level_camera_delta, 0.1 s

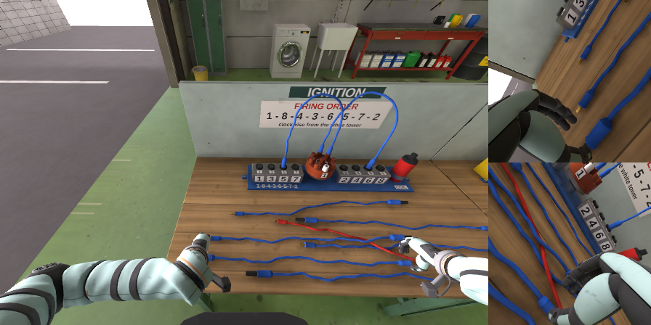R 474 561 175, 20 98 0, 2 0 100, 31, tips 13 17 104, 18 60 106, 4 61 105. L -124 561 188, -20 98 1, -2 1 -100, 34, tips 13 -16 104, 18 -63 105, 3 -63 105. Base. Head 0 38. Camera 611, 0 70 71, 100 0 0

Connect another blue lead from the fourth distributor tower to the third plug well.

R506519498500500500492t499504500i500494500m500495500 L506518501500500500493t500496500i500505500m500505500 B500500500
